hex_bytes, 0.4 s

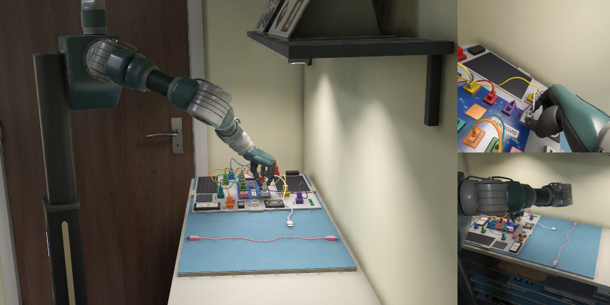R 104 521 1784, 4 99 13, 100 -4 2, 4, tips 17 34 124, 16 59 125, 7 45 63, -10 43 56, -22 42 51. Camera 593, -1 23 97, 100 3 0

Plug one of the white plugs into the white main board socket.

7F88047FF8007DB7EBFFF7FF8187F48037E07F0800800800800800800800800800
